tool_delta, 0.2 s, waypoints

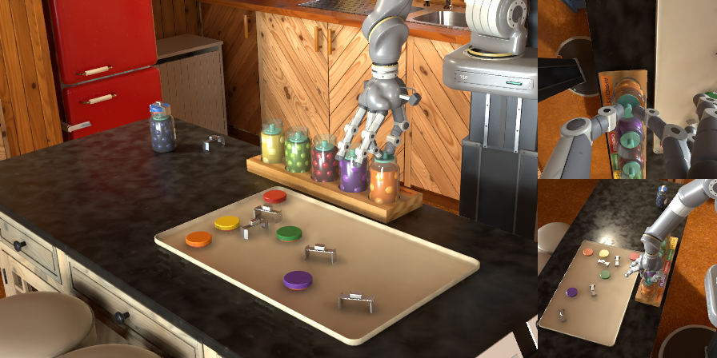R 242 656 1752, 0 100 0, -81 0 -59, 12, tips 0 -18 176, 30 110 168, 0 17 179, -30 111 168. Base. Camera 816, -2 38 92, 100 5 0

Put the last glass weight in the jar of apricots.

R500500500500500500503t500497500i500500500m500500500r500500500 B500500500
